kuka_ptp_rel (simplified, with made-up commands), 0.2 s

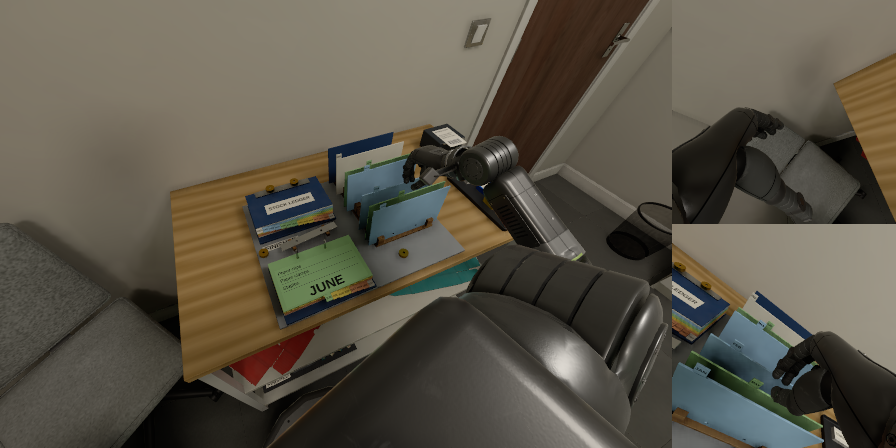R joints -27 44 45 121 49 -65 10, 343 -524 203, 24 -6 -97, 94 -24 24, 7, tips 15 36 125, 24 58 126, 6 58 126, -10 40 66, -22 39 59. L joints 86 34 -50 97 58 -106 47, 524 172 441, 0 0 -100, -100 0 0, 96, tips 15 12 123, 21 -106 124, 4 -106 125, -13 -107 122, -28 -104 102. Torso joints 375. Base. Head -38 50. Camera 52 -49 663, 50 -40 -77, -62 -79 0

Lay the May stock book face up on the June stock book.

R: PTP_REL {A1 -0.25, A2 -1.55, A3 -1.62, A4 -1.10, A5 -1.24, A6 2.32, A7 -1.14}
